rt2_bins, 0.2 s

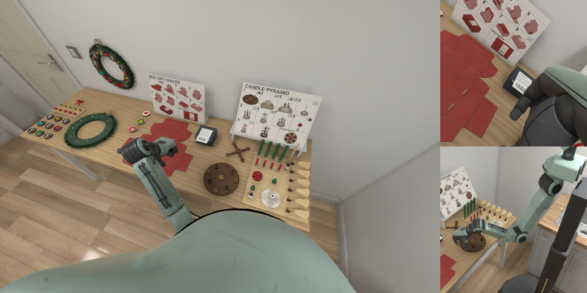R 446 397 250, 0 0 -100, 100 0 0, 28, tips 20 21 148, 20 84 150, 8 52 89, -13 48 79. Base. Camera 101 23 936, 57 18 -80, 30 -95 0

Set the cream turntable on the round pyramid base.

0 138 95 113 128 128 128 195 128 130 128 128 126 128 127 128 129 128 128 128 128 128 128
